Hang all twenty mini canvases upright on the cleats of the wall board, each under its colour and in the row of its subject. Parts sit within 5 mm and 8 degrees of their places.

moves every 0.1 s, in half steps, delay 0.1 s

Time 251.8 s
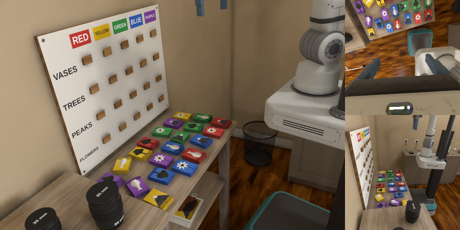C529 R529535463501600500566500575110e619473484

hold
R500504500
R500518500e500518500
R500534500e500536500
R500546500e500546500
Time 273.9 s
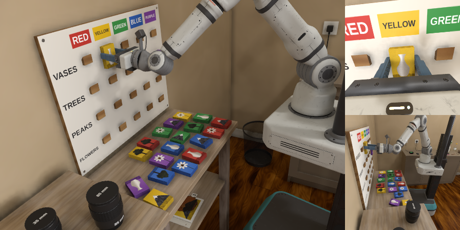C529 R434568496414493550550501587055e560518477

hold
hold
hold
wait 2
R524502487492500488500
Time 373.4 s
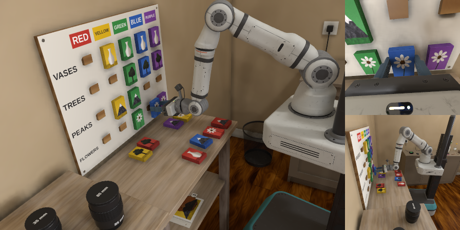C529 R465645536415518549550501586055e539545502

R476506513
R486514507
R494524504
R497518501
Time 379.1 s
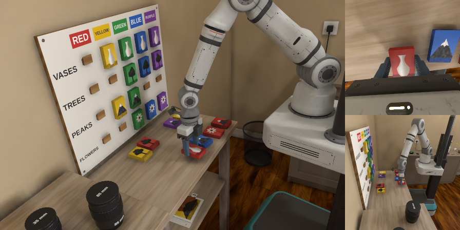C529 R505665469500600500558500582055e551526476

R458430496491492533500
R453432496493492534500
R450432495497492536500
R449434496499492535500
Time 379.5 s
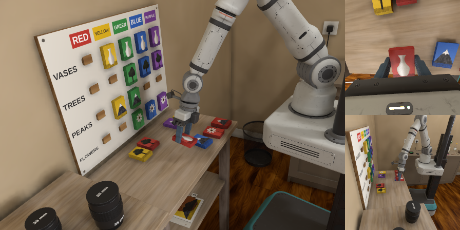C529 R496648468475597493550519585055e562516478

R447434496501492536500
R447432496503494537500
R447432496506494536500
R446432497508494535500
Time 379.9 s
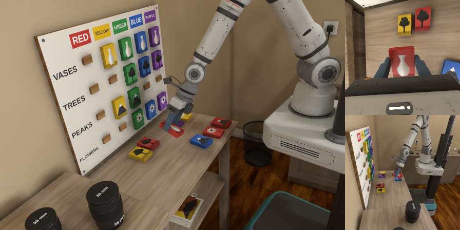C529 R485634467451587493539529587055e570510479

R444430498510496535500
R444430497513496534500
R446428497516498533500
R445430499516500533500
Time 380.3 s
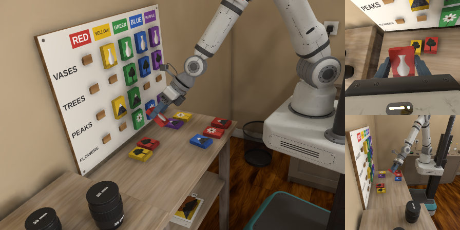C529 R473619467431572497528530591055e574508478

R445428501518500532500
R444428498519502531500
R445426499519504531500
R445428501521506531500
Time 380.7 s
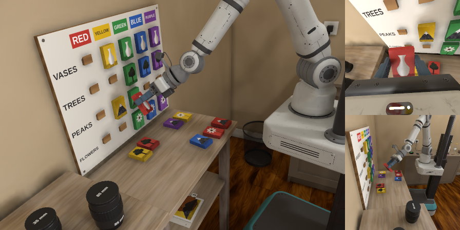C529 R462606467418556505523525594055e575507476

R445428501522508530500
R445428501521512527500
R445426501522514525500
R446428502522516525500
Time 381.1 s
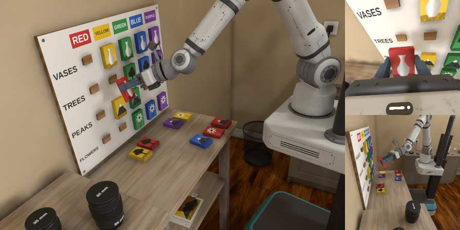C529 R449589467408534519525514596055e573509473

R446430504522518525500
R445430506521520523500
R445430506519522522500
R449434505517524521500
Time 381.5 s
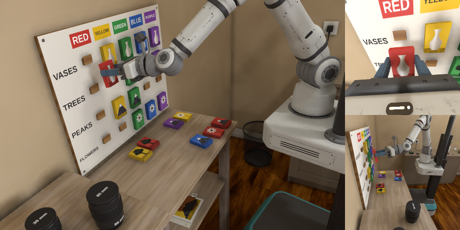C529 R437574468408514536536504593055e567514469

R457448507512522517500
R468464507508518510500
R482482505506510507500
hold
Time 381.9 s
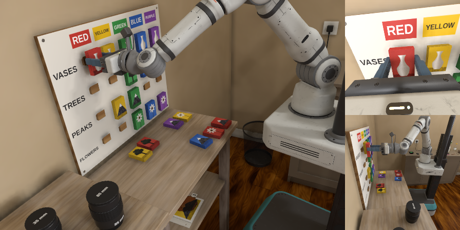C529 R428564470413501550550501587055e559521466

hold
R502498501
hold
hold
R485500509
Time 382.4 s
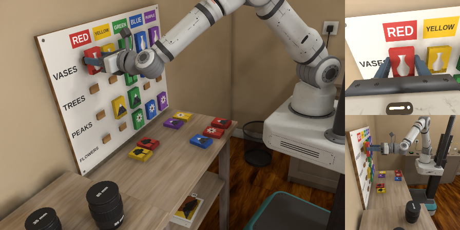C529 R428564470413500550550501587055e558521465

R470500517
R468502518
R476506513
R488514508
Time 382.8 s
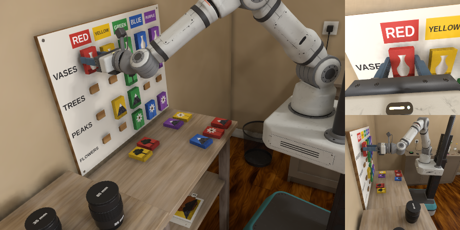C529 R424564472413500550550501587055e555524466

R493524506
R497518501
R500506500
hold
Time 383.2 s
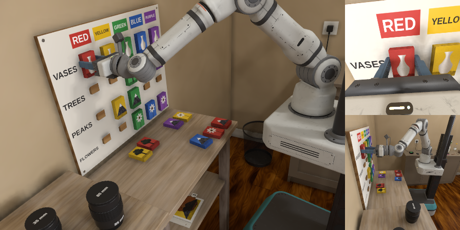C529 R421568474413500550550501587055e553526466

hold
R501500498498500499517
hold
hold
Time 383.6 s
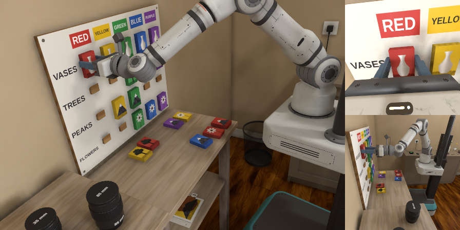C529 R421567474413500550550501587055e553526466

hold
hold
hold
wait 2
R524500487494500489500
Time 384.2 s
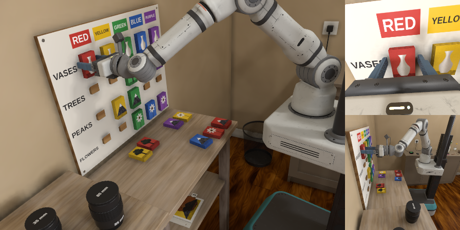C529 R421568473413500550550501587072e553526466

R548506476487498476500
R572524478485486475500
R578552492484476477500
R581572506481474478500
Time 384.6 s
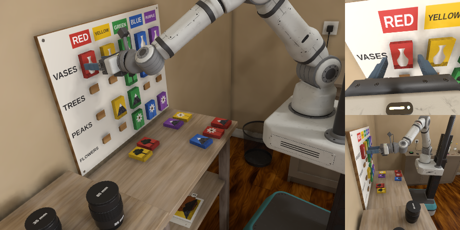C529 R428568470413512548548501588072e561519467

R582580513479476477500
R580584517478478475500
R579584520475482473500
R576584521474488471500
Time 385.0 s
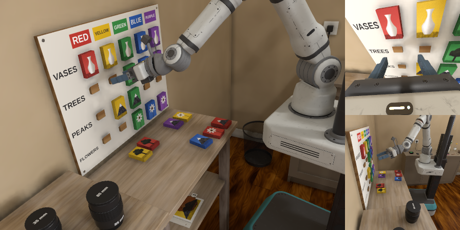C529 R445584471409531528532507594072e572509473

R576584521477492470500
R573582522477494470500
R572580524477498468500
R572578524478500466500
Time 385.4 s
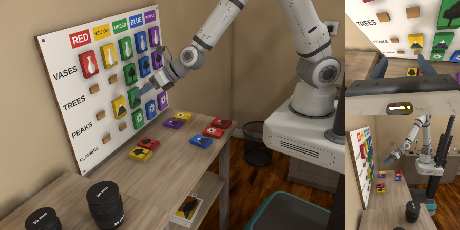C529 R464604476418556511526520594072e578506479

R571578523480502467500
R571576523481506465500
R569576523483508464500
R566574524485508465500
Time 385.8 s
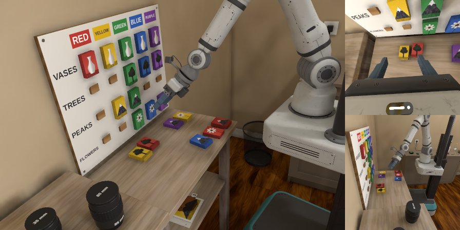C529 R477618481432573503533526591072e578505483

R568574524486508463500
R567572526489510462500
R565570525492512464500
R564568525495512463500
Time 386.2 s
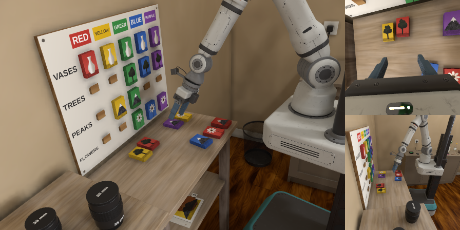C529 R494636486457590497547525585072e574508486

R562566524495512463500
R559564525500512462500
R558562522501512463500
R547554517503510469500
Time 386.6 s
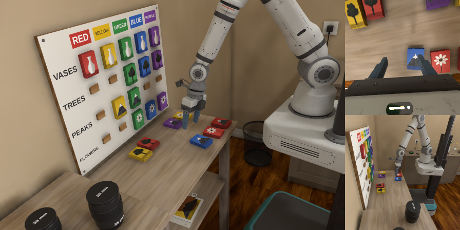C529 R505648491479598497558515580072e566513489

R532542512502506477500
R515522507501502487500
R505506502
hold
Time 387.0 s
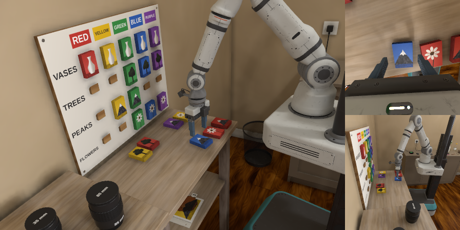C529 R514659494500600500565500576072e559519491

hold
R501530498
R501558498
R500560500
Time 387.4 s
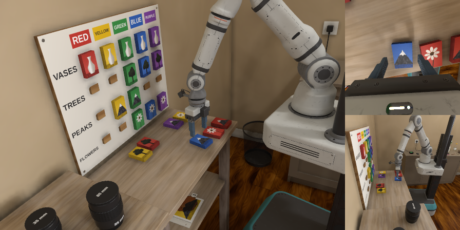C529 R515661494500600500564500576072e557520491

R500542500500500500482
R500522500
R500512500
hold
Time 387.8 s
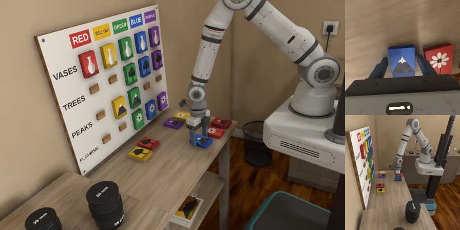C529 R515671494501600500564500576067e550527492

R500500500
hold
hold
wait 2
R500468500
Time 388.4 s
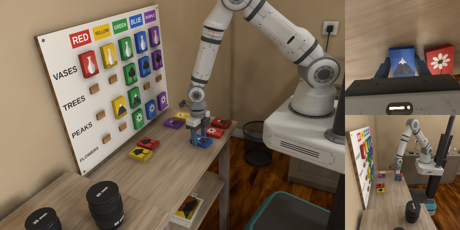C529 R514671494501600500564500576055e550527492

R497440501501500503500
R490434507501500516500
R478446514502498529500
R468454523503496537500
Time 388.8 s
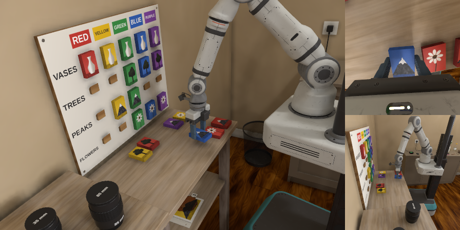C529 R513662495496600500564502577055e557520491

R463458527507498538500
R461460528509498539500
R458460529509498537500
R458460534512498536500
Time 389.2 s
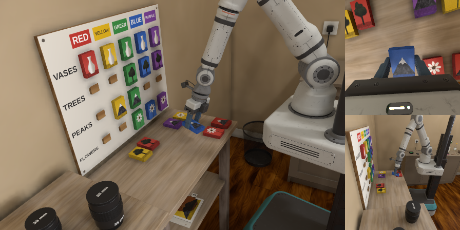C529 R506653500469595504560516578055e565514493

R458460538515498535500
R457460537517498534500
R457462536517500534500
R457462536520500533500
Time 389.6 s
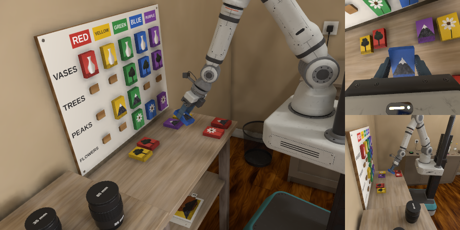C529 R497644507445583512553523581055e568512494

R457462537522500534500
R457462537523500532500
R457462537523502530500
R459462536526502529500
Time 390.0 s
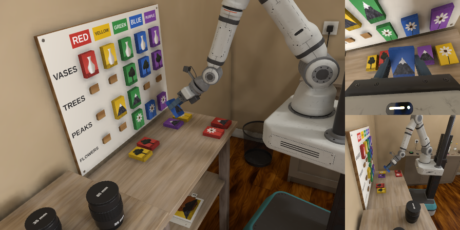C529 R489637514429567522548523584055e566513495

R459462536526502529500
R462464535527504528500
R462464535527506528500
R463466534527506528500
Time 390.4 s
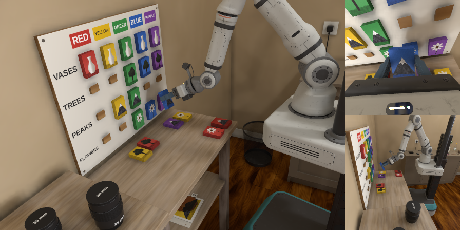C529 R480629522417545534545517588055e561517497

R463468534528506526500
R463468534530508527500
R465470533528508526500
R471478526524508520500
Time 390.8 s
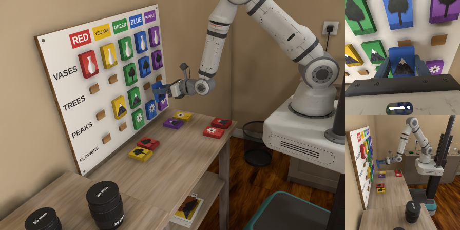C529 R470621531413517546547507588055e554524499

R478484519518506515500
R490490508509502509500
hold
hold
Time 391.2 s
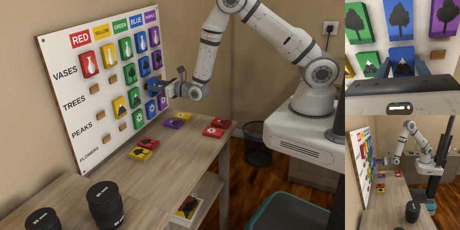C529 R465618535413501550550500587055e548530500

hold
R483500508
R470500517
R469504519
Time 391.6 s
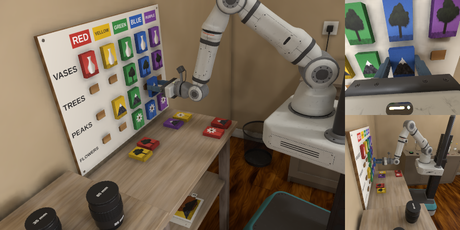C529 R464618536413501550550501587055e548531500

R476506513
R486514507
R494524504
R497518501
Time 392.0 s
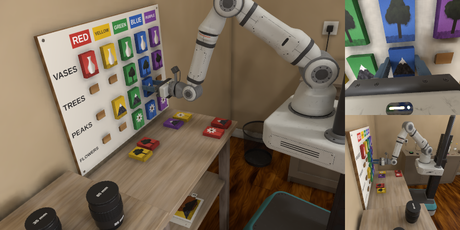C529 R459620539413501550550501587055e546534502

hold
hold
R502500501500500500517
hold
hold
